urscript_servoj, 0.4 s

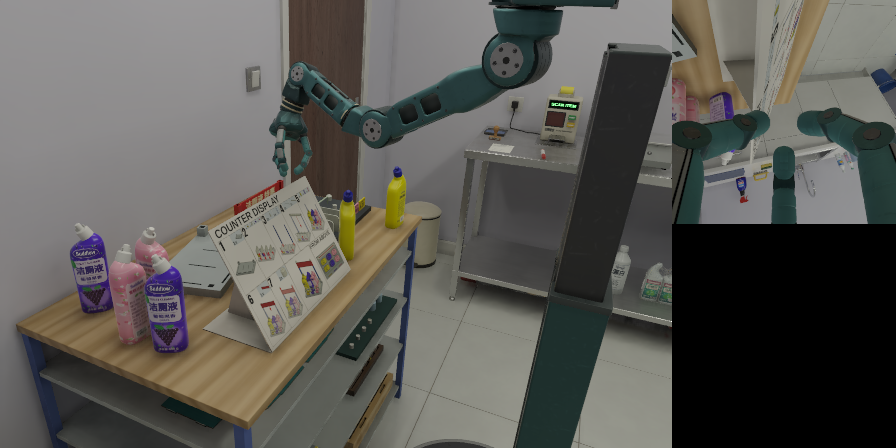R joints 13 53 65 18 -103 -154, 595 -12 318, -30 54 -79, -83 26 50, 26, tips 0 -22 153, 18 11 152, -18 11 152. Torso joints 838. Base. Camera -42 1054 718, 39 -83 -41, -90 -43 2
servoj([0.2195, 0.9177, 1.1400, 0.3167, -1.7935, -2.6938])
rq_move(210)
set_thumb([0.000, -0.022, 0.153])
set_index([0.018, 0.011, 0.152])
set_middle([-0.018, 0.011, 0.152])
set_torso([0.838])
set_base([0.000, 0.000, 0.0000])

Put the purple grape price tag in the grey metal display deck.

servoj([0.1115, 0.9299, 1.0314, 0.4146, -1.6240, -2.8419])
set_thumb([0.000, -0.022, 0.152])
set_index([0.019, 0.010, 0.152])
set_middle([-0.019, 0.010, 0.152])
set_base([0.000, 0.000, 0.0004])
